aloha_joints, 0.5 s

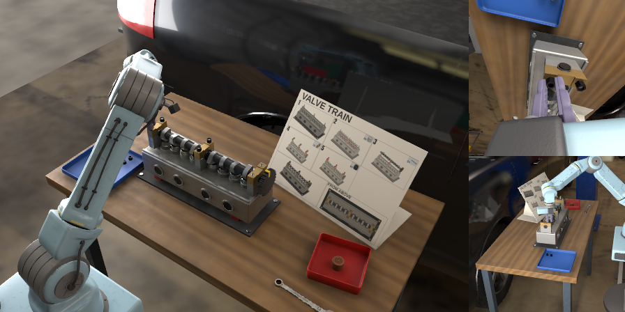R joints 8 41 49 89 -55 77 -87, 572 200 193, 0 0 -100, 92 40 0, 12. Torso joints 493. Base. Camera -224 -666 1030, 63 44 -64, 57 -82 0
[0.148, 0.724, 0.855, 1.551, -0.964, 1.343, -1.521, 0.17, 0.493, 0.000, 0.000, 0.000]

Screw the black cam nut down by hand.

[0.029, 0.669, 0.662, 1.540, -0.807, 1.283, -0.545, 0.00, 0.493, 0.000, 0.000, 0.000]
